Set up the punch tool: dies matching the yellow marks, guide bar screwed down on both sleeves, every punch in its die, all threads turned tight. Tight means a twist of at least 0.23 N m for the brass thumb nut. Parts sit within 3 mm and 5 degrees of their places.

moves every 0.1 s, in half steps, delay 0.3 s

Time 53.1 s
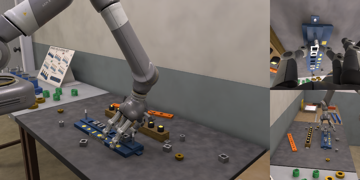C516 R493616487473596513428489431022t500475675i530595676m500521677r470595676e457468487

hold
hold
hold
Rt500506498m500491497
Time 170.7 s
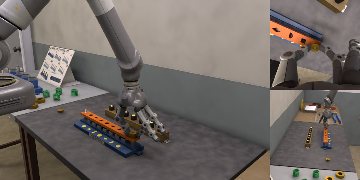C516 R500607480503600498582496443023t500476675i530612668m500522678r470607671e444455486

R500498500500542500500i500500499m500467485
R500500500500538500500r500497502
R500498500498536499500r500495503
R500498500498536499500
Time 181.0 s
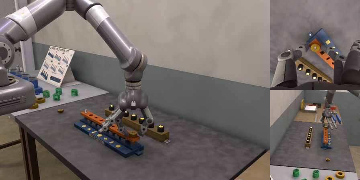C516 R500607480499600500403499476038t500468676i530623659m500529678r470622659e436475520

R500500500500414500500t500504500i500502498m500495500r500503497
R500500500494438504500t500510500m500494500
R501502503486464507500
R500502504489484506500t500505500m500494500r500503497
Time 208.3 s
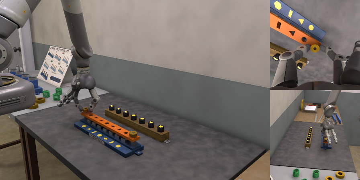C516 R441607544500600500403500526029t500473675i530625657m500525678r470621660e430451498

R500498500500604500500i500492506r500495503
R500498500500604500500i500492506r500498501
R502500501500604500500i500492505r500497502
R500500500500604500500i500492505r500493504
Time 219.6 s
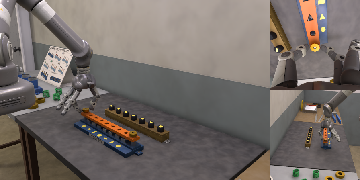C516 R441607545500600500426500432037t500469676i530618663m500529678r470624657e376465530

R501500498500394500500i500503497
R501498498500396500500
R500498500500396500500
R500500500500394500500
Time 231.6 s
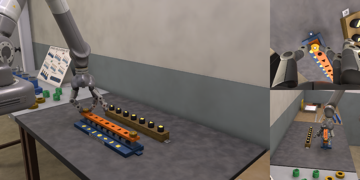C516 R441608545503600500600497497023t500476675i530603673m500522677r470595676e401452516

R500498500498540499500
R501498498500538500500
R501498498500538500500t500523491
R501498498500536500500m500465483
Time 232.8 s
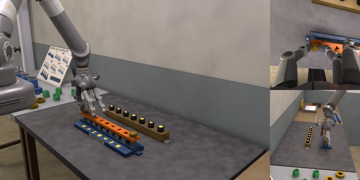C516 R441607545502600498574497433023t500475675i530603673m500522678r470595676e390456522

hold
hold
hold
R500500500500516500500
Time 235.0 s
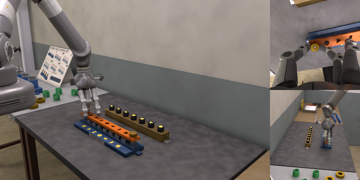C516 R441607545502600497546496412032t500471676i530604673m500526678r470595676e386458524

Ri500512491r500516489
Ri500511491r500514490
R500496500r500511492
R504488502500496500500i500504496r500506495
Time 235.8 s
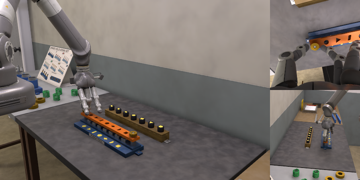C516 R443604545502600497552496415038t500468676i530621660m500530679r470623659e387457523

R576498531502440501500
R576500531502438501500r500503497
R576502531501438503500
R576504531502440501500
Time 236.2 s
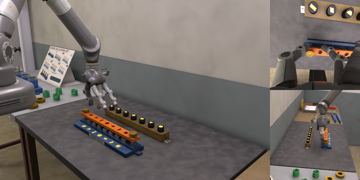C516 R458602552502600498583498444042t500467676i530625657m500531679r470622659e400458523

R571508527502444501500
R559510524502452501500
R541512516502470501500
R520514509502486501500
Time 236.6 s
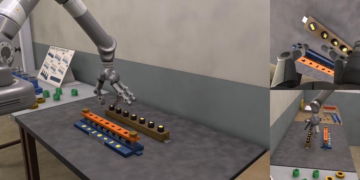C516 R473603558501600499598499483042t500467676i530625657m500532679r470622659e415464523

R505510502
R502504501
R500502500
R500500500500500500500
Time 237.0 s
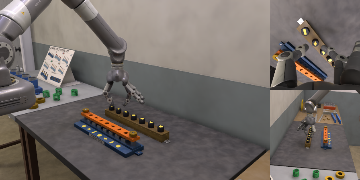C516 R480606561499600500600501503042t500467676i530625657m500532679r470622659e421468524

R498500499
hold
R500502500
R500508500
R500516500500498500500
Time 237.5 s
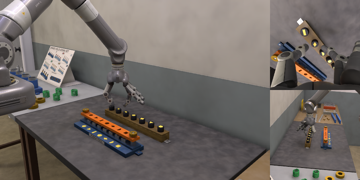C516 R480606561500600500600500503042t500467676i530625657m500532679r470622659e421468524

R500528500
R500536500501498498500t500505500m500495500r500502498
R500528500t500508500m500492500
R500514500t500505499i500498501m500493498
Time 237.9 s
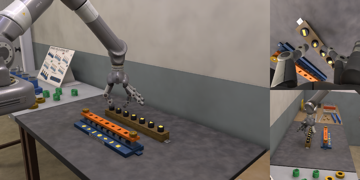C516 R480609561500600500600500504042t500467676i530625657m500532679r470622659e422470525

Rt500503500i500500499m500496500r500503497
Rt500505500i500501499m500495500
Ri500502499
Rt500501500m500499500
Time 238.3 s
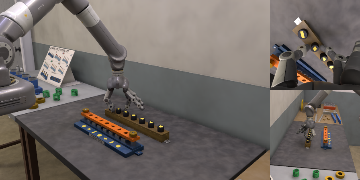C516 R480614561500600500600500504029t500472676i530623658m500524678r470621660e423472526

Rt500505498i500497503m500492497r500502498
Rt500510496i500494506m500484493r500499501
Rt500513495i500492507m500479492r500495504
Ri500492507r500493506
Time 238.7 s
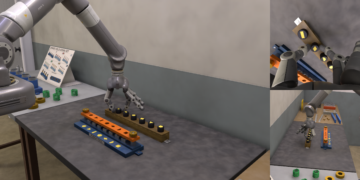C516 R480614561500600500600500504027t500474676i530626656m500524679r470621661e423472526

Rt500513496i500490508r500492506
R500496500i500491506r500493505
R500492500i500493505r500495503
R499482497
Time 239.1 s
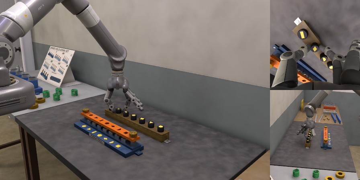C516 R480614561500600500600500504024t500475675i530617664m500522678r470615665e423472526

R499474497i500494504m500479492r500501499
R500464500i500496503
R502458496500498500500
R499452473500494500500
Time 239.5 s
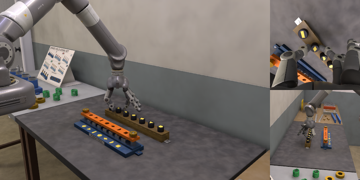C516 R480612561500600500600500504024t500475676i530609669m500522678r470604673e422470525

R498454446500488500500i500502499
R497462422500478500500
R497474409497470501500
R496484406497464501500
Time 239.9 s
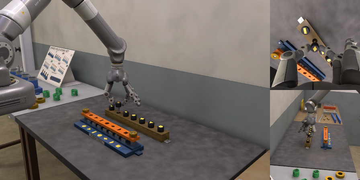C516 R480601555501600501600499509024t500475676i530606672m500522678r470603673e420462519

R497488404500464500500
R495490404500464500500
R496490402500464500500
R497492404500464500500
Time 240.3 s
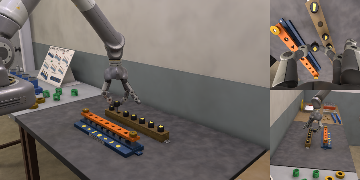C516 R479597538501600500595499531024t500475676i530606671m500522678r470603673e422452505

R498494407499466502500
R496500420497470501500
R497506437498476499500
R498510464500488500500
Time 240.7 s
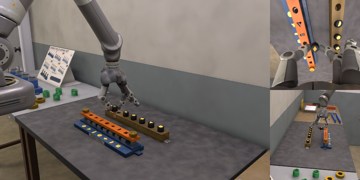C516 R478596516501600502583498556024t500475676i530606671m500522678r470603673e425445491

R499512487
R500510496
R500508500
hold
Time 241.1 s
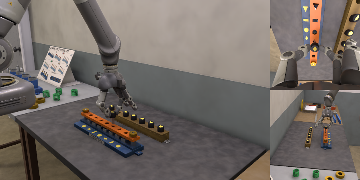C516 R478597505501600502574498568024t500475676i530606671m500522678r470603673e428444487

hold
R500500500
hold
hold
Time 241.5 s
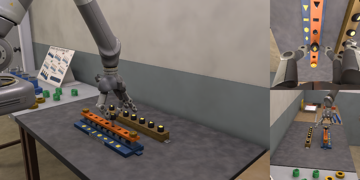C516 R478599504501600502574498567024t500475676i530606671m500522678r470603673e428445487

hold
R500500500498498499500
R500500500497498501500
R499502502
R500504500
R500504500
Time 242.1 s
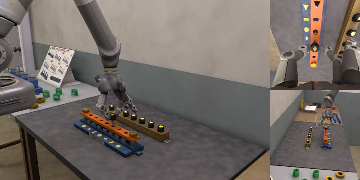C516 R478599504501600500573499568024t500475676i530606671m500522678r470603673e428445488

R500504500
R500504500
R500504500
hold
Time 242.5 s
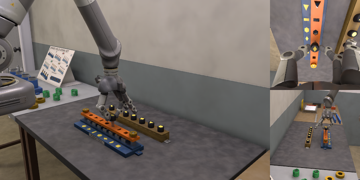C516 R478600505500600500573499568024t500475676i530606671m500522678r470603673e429446489

hold
hold
R500504500
R500508500
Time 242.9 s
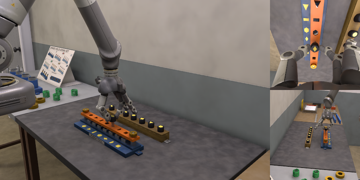C516 R478601505501600500573499568024t500475676i530606671m500522678r470603673e430447489

R500514500
R500520500
R500520500e511512514
R500518500t500510497m500485495r500504498
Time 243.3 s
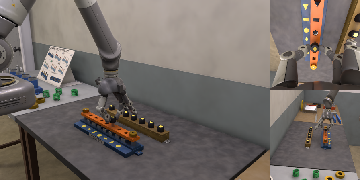C516 R478604505500600500573500568024t500475676i530606671m500522678r470603673e431448490

R500512500t500503499i500501500m500495499r500501499
R500506500t500499500m500501500r500501500
R498502499t500498500m500502500r500499501
Rt500497500i500501500m500503500r500496503
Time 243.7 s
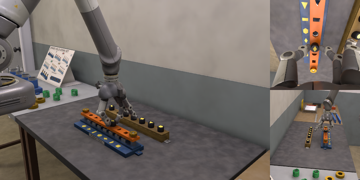C516 R478607505501600500573499568025t500475676i530606671m500523678r470604673e434450492

Rt500496500m500503500
Ri500502499r500502499
Rt500498500i500507495m500502500r500509494
R500498500i500507495r500517489
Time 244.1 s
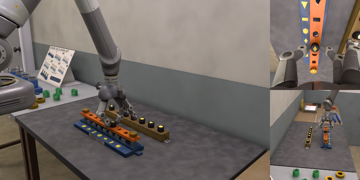C516 R478607504501600500573499568032t500471676i530607671m500526678r470600675e434450492

R500494500i500512491r500512491
R500486500i500507494m500501500r500516488
R504462502i500506495
R512442508500498500500t500496500i500506494m500504500r500511491
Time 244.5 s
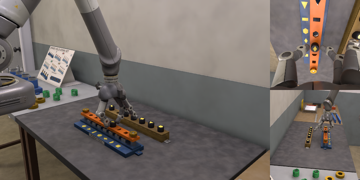C516 R478607505501600500573499568034t500470676i530612667m500528678r470610669e434450492

R531442523500496500500i500507494
R552458541500496500500i500506495r500504496
R569482551499496502500i500504497r500505496
R574504555499496502500
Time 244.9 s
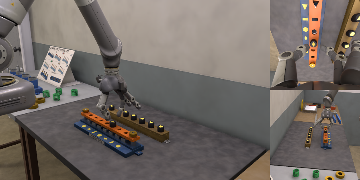C516 R481596507501600501572499569039t500468676i530621660m500530678r470621661e428445489

R577514558500496500500
R576516556501496498500
R569530551501496498500
R557548543501496498500
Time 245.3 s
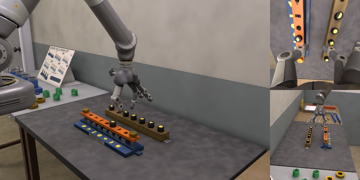C516 R497595519500600500570500571042t500466676i530625657m500531678r470624657e435453496

R538564528501496498500
R518568514
R505554504
R498534499t500504500m500495500
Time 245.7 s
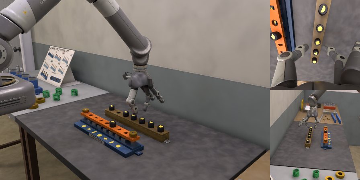C516 R509605528500600500568501573042t500466676i530625657m500532678r470625656e445466502

R498518499t500508500m500492500
R498508499t500504499i500499501m500493498r500498502
R500502500500498500500t500503500i500499500m500497500r500499500
Rt500505500m500495500
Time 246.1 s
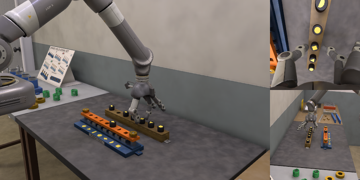C516 R510614529500600500568500574036t500469676i530625657m500528678r470625656e449471504

Rt500504500i500501499
Rt500505500i500503497
Rt500502499m500495498r500504496
Rt500507497i500500499m500487495r500502498
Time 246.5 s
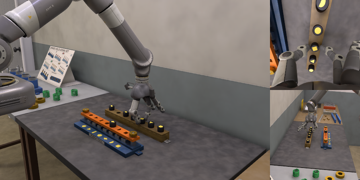C516 R510614529500600500567500574027t500473676i530620661m500523678r470620661e449471504

Rt500512496i500496503m500480492r500498502
Rt500513495i500494505m500480492r500495504
Rt500513496i500494504r500494505
R500496500i500496503m500480493r500494505
R500492500i500496503r500494504
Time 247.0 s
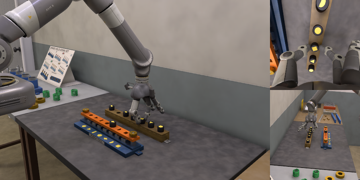C516 R510614529500600500567500574024t500474675i530614666m500522678r470616664e449471504

R501484498i500494504
R501474498i500497502m500480492r500496502
R498464499r500495503
R498456499500502500500i500499500r500495503
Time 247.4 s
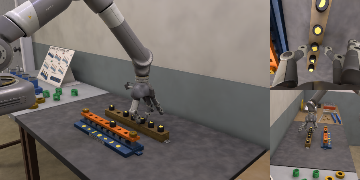C516 R510613529500600500567500574024t500475675i530609669m500522678r470609670e448470504

R494442489500510500500r500494503
R488432473500518500500
R477440444500522500500i500495503
R465456421500524500500i500494503r500496502
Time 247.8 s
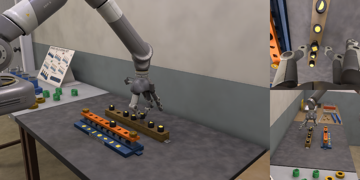C516 R509603528501600500570499572024t500475675i530606671m500522678r470603673e444464501

R460478408500526500500e468458464
R459494405500526500500e475468467
R461504406499526502500i500496502r500497501
R462506409499524502500
